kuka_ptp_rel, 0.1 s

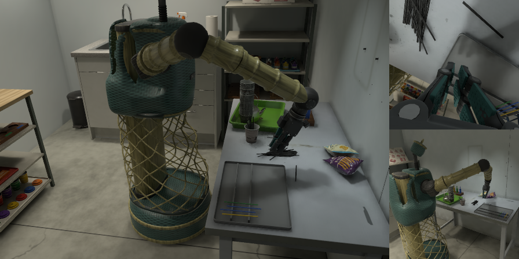R joints 120 40 36 93 -54 -79 6, 718 -338 123, -38 -5 -92, 40 -91 -11, 11. Torso joints 592. Base. Camera 874 -1502 778, -37 82 -45, 92 39 -4

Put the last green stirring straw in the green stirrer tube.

PTP_REL {A1 -0.36, A2 0.42, A3 -1.06, A4 -2.10, A5 0.41, A6 -2.10, A7 -1.95}
SET_torso({t1 -1.7})
